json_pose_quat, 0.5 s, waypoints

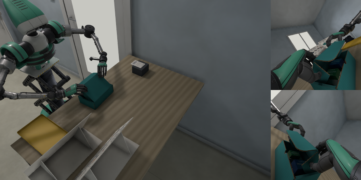R 555 -132 954, 47 57 -67, 44 50 74, 38, tips 16 20 125, 21 73 126, 4 73 125, -12 74 122, -27 76 109. L 572 64 954, 34 -65 -68, -35 58 -74, 36, tips 15 -22 124, 21 -74 126, 4 -71 125, -12 -68 122, -27 -70 109. Base. Camera 1357 -885 1931, -32 65 -69, 90 43 -1
{"right": {"position": [0.555, -0.132, 0.954], "rotation": [0.134, 0.319, 0.856, 0.384], "gripper": 0.038, "thumb": [0.016, 0.020, 0.125], "index": [0.021, 0.073, 0.126], "middle": [0.004, 0.073, 0.125], "ring": [-0.012, 0.074, 0.122], "little": [-0.027, 0.076, 0.109]}, "left": {"position": [0.572, 0.064, 0.954], "rotation": [0.088, -0.236, 0.885, -0.392], "gripper": 0.036, "thumb": [0.015, -0.022, 0.124], "index": [0.021, -0.074, 0.126], "middle": [0.004, -0.071, 0.125], "ring": [-0.012, -0.068, 0.122], "little": [-0.027, -0.070, 0.109]}, "base": [0.000, 0.000, 0.000]}

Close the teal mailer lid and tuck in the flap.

{"right": {"position": [0.554, -0.154, 0.960], "rotation": [0.134, 0.320, 0.855, 0.385], "gripper": 0.046, "thumb": [0.015, 0.016, 0.124], "index": [0.021, 0.078, 0.125], "middle": [0.004, 0.077, 0.125], "ring": [-0.012, 0.079, 0.122], "little": [-0.027, 0.081, 0.109]}, "left": {"position": [0.573, 0.067, 0.953], "rotation": [0.109, -0.215, 0.907, -0.346], "gripper": 0.038, "thumb": [0.015, -0.021, 0.124], "index": [0.021, -0.075, 0.126], "middle": [0.004, -0.073, 0.125], "ring": [-0.012, -0.069, 0.122], "little": [-0.027, -0.071, 0.109]}}
